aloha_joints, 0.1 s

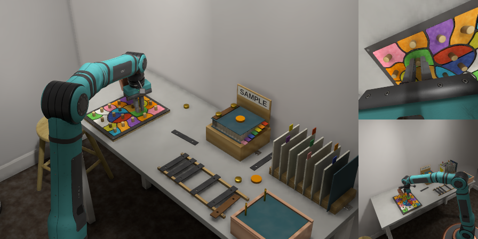R joints -29 12 99 0 69 -50, 672 332 36, 0 0 -100, -98 19 0, 13. Base. Camera -379 -1063 1212, 55 60 -58, 72 -70 -4
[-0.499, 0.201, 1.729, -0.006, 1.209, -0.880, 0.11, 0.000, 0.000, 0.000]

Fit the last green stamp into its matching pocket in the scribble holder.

[-0.499, 0.202, 1.734, -0.006, 1.202, -0.880, 0.00, 0.000, 0.000, 0.000]
